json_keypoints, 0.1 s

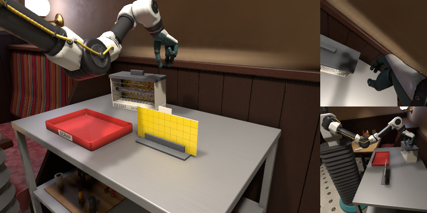R 612 -460 236, -1 0 -100, 84 -55 0, 27, tips 15 26 125, 24 68 126, 6 67 125, -10 41 66, -21 39 59. Base. Camera -298 -594 367, 93 16 -32, 16 -99 -2
{"arm": {"points": [612.9, -459.3, 355.8, 592.8, -446.9, 235.9, 631.8, -472.4, 235.7], "thumb": [15.1, 26.2, 124.6], "index": [23.7, 68.2, 125.6], "middle": [5.9, 67.4, 125.4], "ring": [-9.9, 40.6, 66.0], "little": [-21.2, 38.9, 59.1]}, "base": [0.0, 0.0, 0.000]}

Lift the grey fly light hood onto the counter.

{"arm": {"points": [612.6, -458.9, 356.1, 592.6, -446.5, 236.1, 631.7, -472.1, 236.0], "thumb": [15.2, 25.9, 124.6], "index": [23.6, 68.1, 124.8], "middle": [5.9, 67.6, 125.5], "ring": [-10.0, 40.7, 66.2], "little": [-21.0, 38.9, 58.9]}, "base": [8.4, -6.4, 0.099]}
